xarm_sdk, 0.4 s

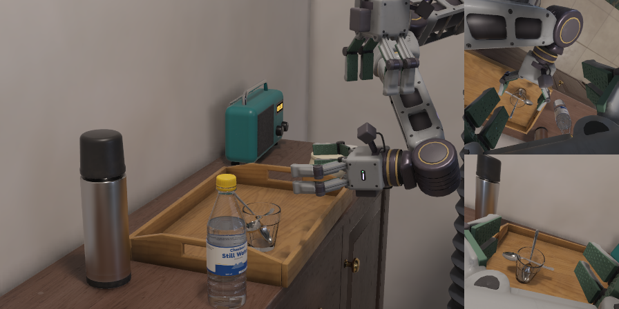R 663 44 176, 71 -69 -12, -69 -72 3, 112. L 578 137 334, 0 0 -100, 0 100 0, 112. Camera 1246 1220 597, -34 -89 -29, -93 36 0
right.set_servo_cartesian([662.9, 43.8, 176.2, 164.6, -82.8, -28.7])
right.set_gripper_position(850)
left.set_servo_cartesian([578.4, 137.4, 333.6, 180.0, -0.1, 180.0])
left.set_gripper_position(850)

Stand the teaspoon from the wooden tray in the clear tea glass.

finish()
